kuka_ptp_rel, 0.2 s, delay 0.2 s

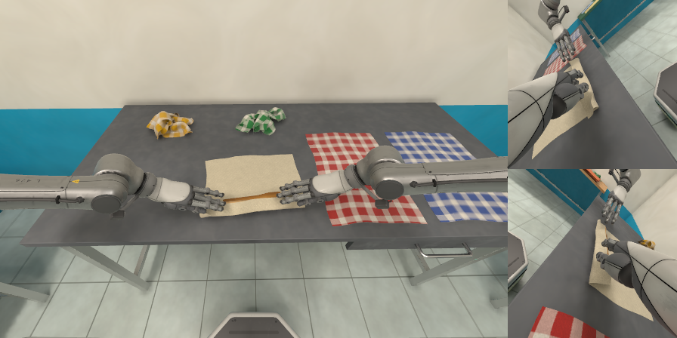R joints 65 76 -92 132 84 -24 -25, 475 -190 833, 8 8 -99, 7 99 8, 40, tips 30 104 101, 29 155 104, 5 166 110, -19 156 105. L joints 57 80 -85 136 77 -26 -21, 449 200 832, 8 -7 -99, -9 99 -8, 36, tips 30 -105 101, 29 -154 105, 5 -159 118, -19 -156 105. Torso joints 690. Base. Head 0 48. Camera 133 0 1387, 67 0 -74, 0 -100 0

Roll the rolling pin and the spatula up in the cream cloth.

R: PTP_REL {A1 -0.99, A2 -0.48, A3 -0.15, A4 -0.63, A5 0.39, A6 0.69, A7 -1.30}
R: GRIP(39.6)
L: PTP_REL {A1 -0.07, A2 -0.52, A3 -1.48, A4 -0.54, A5 -0.97, A6 1.05, A7 -0.13}
L: GRIP(37.7)
L: SET_middle({middle_x 0.0, middle_y 2.2, middle_z 2.2})
